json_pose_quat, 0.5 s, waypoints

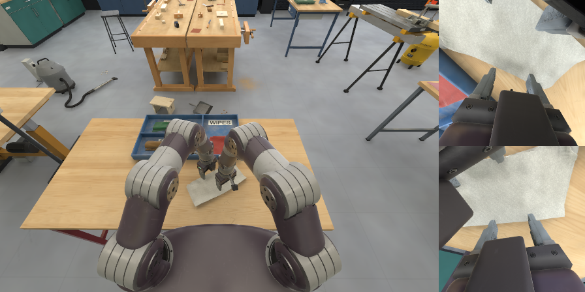R 416 -31 855, 1 0 -100, 57 -82 1, 68. L 484 62 856, -1 0 -100, -75 66 0, 68. Base. Head 0 52. Camera 19 0 1689, 61 0 -79, 0 -100 0
{"right": {"position": [0.416, -0.031, 0.855], "rotation": [0.002, 0.954, 0.301, 0.005], "gripper": 0.068}, "left": {"position": [0.484, 0.062, 0.856], "rotation": [0.004, 0.410, -0.912, -0.001], "gripper": 0.068}, "base": [0.000, 0.000, 0.000], "head": [0.000, 0.909]}

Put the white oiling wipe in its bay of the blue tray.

{"right": {"position": [0.399, -0.011, 0.826], "rotation": [0.001, 0.966, 0.258, 0.003]}, "left": {"position": [0.496, 0.040, 0.827], "rotation": [0.002, 0.258, -0.966, 0.002]}}
